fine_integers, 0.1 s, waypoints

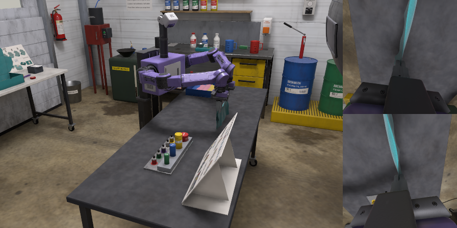R 636 -211 149, 0 0 -100, 97 26 0, 3. L 585 -17 150, 0 -1 -100, -97 -25 0, 3. Base. Camera 1370 -1628 817, -56 72 -40, 80 61 -2
63580,-21058,14924,19159,24876,-29,278,58473,-1717,15032,24836,-19181,127,274,0,0,0

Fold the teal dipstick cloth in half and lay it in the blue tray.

59271,-17580,16700,20680,23676,-26,524,56521,2308,16778,24314,-19838,111,497,2,0,0
